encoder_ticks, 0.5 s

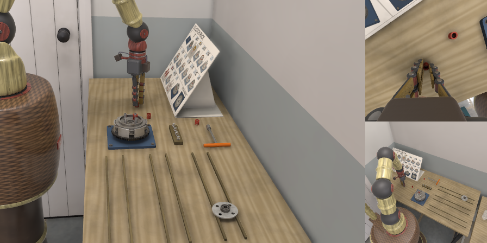R joints -37 18 47 87 0 28 58, 449 319 854, 0 0 -100, -36 -93 1, 15. Torso joints 279. Base. Camera 469 -1273 1544, 10 89 -44, 100 -8 6
1624,2256,2580,3036,2045,2367,2713,15,279,0,0,2048

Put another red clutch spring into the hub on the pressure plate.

1679,2133,2572,3137,2045,2395,2463,10,279,0,0,2048
